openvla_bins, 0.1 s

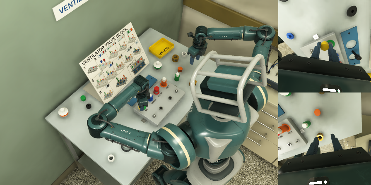R 324 -189 1534, 1 57 82, 75 -54 37, 41. L 10 74 1422, 0 57 82, -24 -80 56, 26. Base. Camera 1299, -1 -58 -82

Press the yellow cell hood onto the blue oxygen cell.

128 128 128 128 128 128 96 136 115 132 128 125 124 35 128 128 128
